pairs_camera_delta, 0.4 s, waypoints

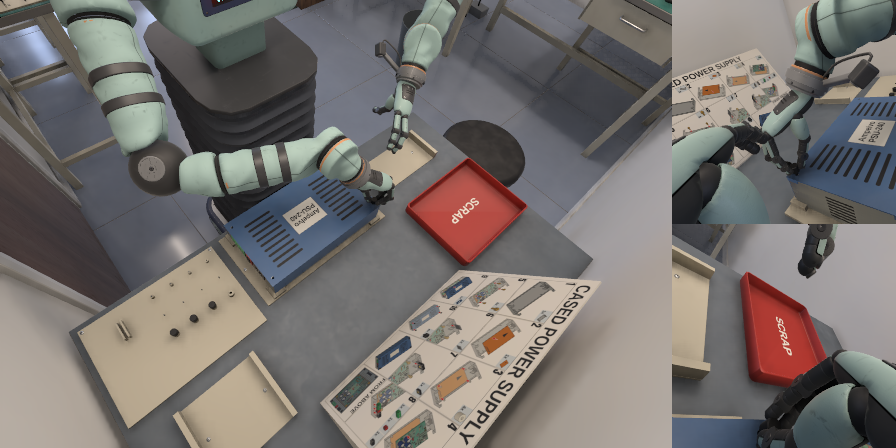R 86 -57 779, -2 45 89, 100 0 3, 6, tips 13 29 104, 17 48 106, 4 47 105. L 99 -208 782, -52 60 61, -17 -77 61, 81, tips 13 31 88, 18 -110 90, 3 -111 91. Base. Camera 731, 8 -47 -88

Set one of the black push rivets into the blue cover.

R: position x=-1 y=+2 z=+3 grip=-6 thumb thumb_x=+3 thumb_y=+14 thumb_z=-4 index index_x=-1 index_y=-10 index_z=-4 middle middle_x=+0 middle_y=-3 middle_z=-2 | L: position x=+0 y=+0 z=+0 rotation rx=+0.0 ry=+0.0 rz=+0.0 thumb thumb_x=+0 thumb_y=+0 thumb_z=+0 index index_x=+0 index_y=+0 index_z=+0 middle middle_x=+0 middle_y=+0 middle_z=+0 | base forward=+0 left=+0 turn_left=+0.0
